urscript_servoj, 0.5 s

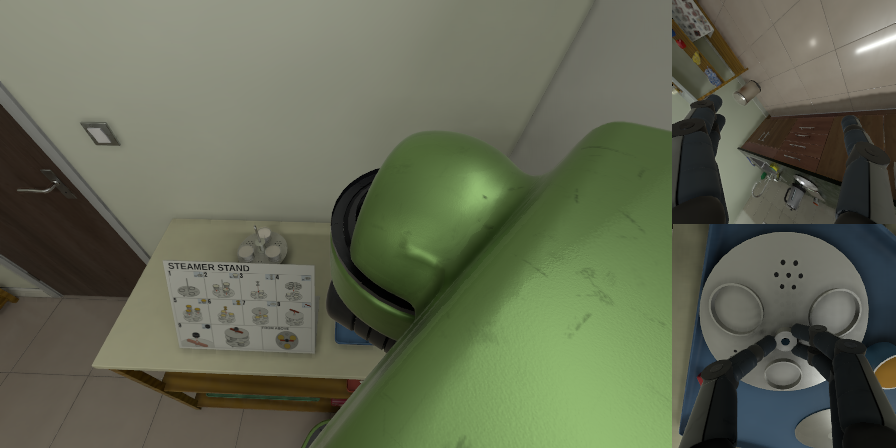R joints 93 33 43 41 -62 102, 115 -816 32, 0 0 -100, -87 50 0, 15, tips 0 -17 145, 12 16 146, -12 15 146. L joints 35 20 96 -25 -110 -44, 531 581 230, 49 31 -81, -87 19 -46, 126, tips 0 75 145, 12 -74 147, -12 -74 147. Torso joints 769. Base. Head -60 49. Camera 71 -70 932, 33 -57 -76, -87 -50 0
servoj([1.6209, 0.5786, 0.7436, 0.7073, -1.0793, 1.7746]) # right
rq_move(224) # right
set_thumb([0.000, -0.017, 0.145]) # right
set_index([0.012, 0.016, 0.146]) # right
set_middle([-0.012, 0.015, 0.146]) # right
servoj([0.6111, 0.3465, 1.6683, -0.4324, -1.9189, -0.7611]) # left
rq_move(0) # left
set_thumb([0.000, 0.075, 0.145]) # left
set_index([0.012, -0.074, 0.147]) # left
set_middle([-0.012, -0.074, 0.147]) # left
set_torso([0.769])
set_base([0.000, 0.000, 0.0000])
set_head([-1.0470, 0.8539])

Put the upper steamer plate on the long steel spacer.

servoj([1.5008, 0.4021, 1.2408, 0.6286, -1.3287, 1.9876]) # right
rq_move(255) # right
set_thumb([0.000, -0.001, 0.137]) # right
set_index([0.012, 0.002, 0.140]) # right
set_middle([-0.012, 0.002, 0.141]) # right
servoj([0.6110, 0.3467, 1.6674, -0.4323, -1.9184, -0.7607]) # left
